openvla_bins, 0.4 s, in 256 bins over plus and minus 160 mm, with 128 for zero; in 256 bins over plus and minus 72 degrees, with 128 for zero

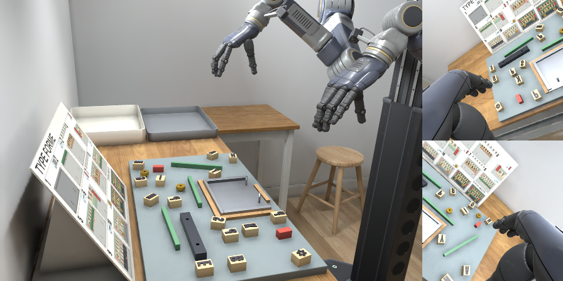R 75 -203 1121, -2 94 35, -92 11 -37, 96, tips 15 -12 123, 21 106 124, 4 106 125, -13 107 122, -28 104 102. L 278 -42 818, -2 94 35, 92 -11 37, 96, tips 15 12 123, 21 -106 124, 4 -106 125, -13 -107 122, -28 -104 102. Base. Camera 518, 3 -94 -35

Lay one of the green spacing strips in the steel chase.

128 128 128 128 128 128 255 128 128 128 128 128 128 128 128 128 128 128 128 128 128 128 128 128 128 128 128 128 255 128 128 128 128 128 128 128 128 128 128 128 128 128 128 128 187 190 119
